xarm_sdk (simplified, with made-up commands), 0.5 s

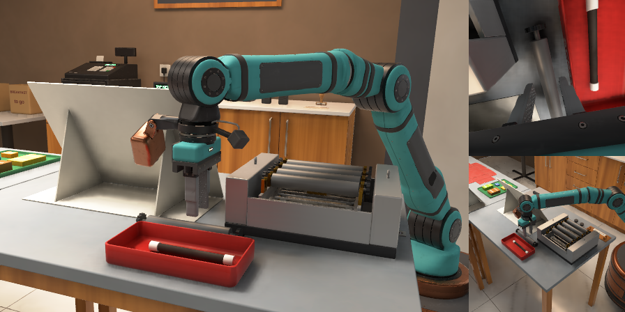R 998 -52 43, 0 0 -100, 87 49 0, 37. Camera 1440 533 296, -65 -73 -21, -75 67 3
arm.set_servo_cartesian([997.8, -52.2, 43.3, -179.8, -0.1, 119.6])
arm.set_gripper_position(286)

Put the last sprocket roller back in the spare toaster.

arm.set_servo_cartesian([997.8, -51.3, 27.3, -179.8, -0.1, 119.6])
